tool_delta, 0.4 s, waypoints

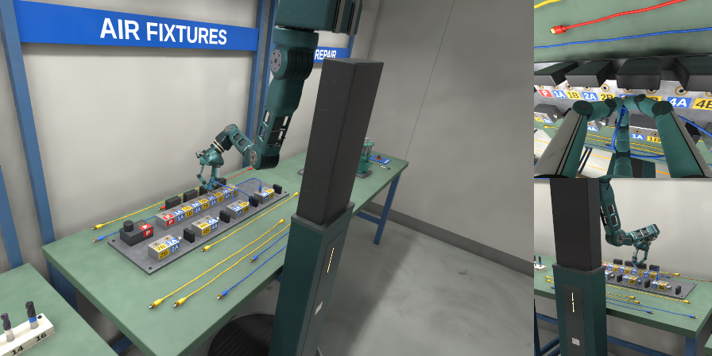R -172 630 1244, -4 96 -28, 95 13 30, 6, tips 0 -9 150, 9 5 150, -12 7 151. Base. Camera 730, 5 41 91, 99 -12 0

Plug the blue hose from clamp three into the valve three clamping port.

R501501505500500500509t500519488i476486481m528484479 B500500500
